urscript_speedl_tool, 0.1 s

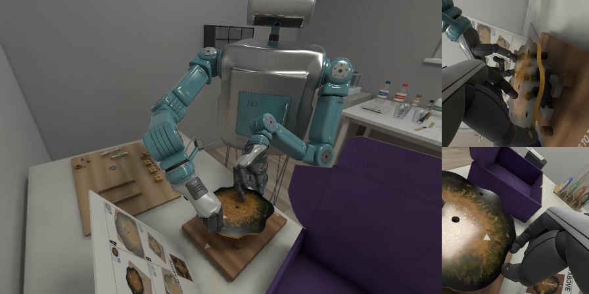R -7 405 333, 11 99 9, 66 0 -75, 8, tips 13 31 124, 15 66 125, 7 43 72. L 107 399 438, 24 75 -62, 77 24 59, 36, tips 15 -12 125, 15 -81 125, 6 -44 74. Base. Camera 1288, 2 50 87, 100 -5 0

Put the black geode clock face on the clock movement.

speedl(in_tool([0.000, 0.004, 0.004, 0.05, 0.00, 0.01]), a=5) # right
rq_move(227) # right
set_thumb([0.000, 0.000, 0.000]) # right
set_index([0.000, 0.000, 0.000]) # right
set_middle([0.000, 0.000, 0.000]) # right
speedl(in_tool([-0.002, 0.001, -0.004, -0.03, 0.04, -0.01]), a=5) # left
rq_move(200) # left
set_thumb([0.000, 0.000, 0.000]) # left
set_index([0.000, 0.000, 0.000]) # left
set_middle([0.000, 0.000, 0.000]) # left
set_base([0.000, 0.000, 0.00])
